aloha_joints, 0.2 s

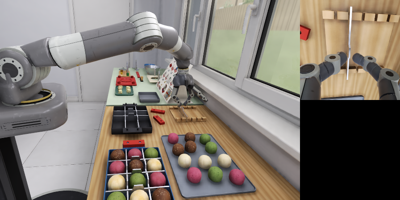R joints 21 70 63 71 -90 82 34, 765 109 82, 12 -3 -99, 95 -27 12, 9, tips 0 -18 176, 30 124 157, 0 15 178, -30 125 156. Torso joints 681. Base. Camera 182 -659 462, 40 84 -37, 91 -42 5
[0.374, 1.223, 1.100, 1.231, -1.576, 1.428, 0.599, 0.06, 0.000, -0.018, 0.176, 0.030, 0.124, 0.157, 0.000, 0.015, 0.178, -0.030, 0.125, 0.156, 0.681, 0.000, 0.000, 0.000]

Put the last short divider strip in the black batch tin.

[0.363, 1.240, 1.082, 1.228, -1.582, 1.411, 0.612, 0.06, 0.000, -0.018, 0.176, 0.030, 0.125, 0.157, 0.000, 0.015, 0.178, -0.030, 0.124, 0.157, 0.681, 0.000, 0.000, 0.000]
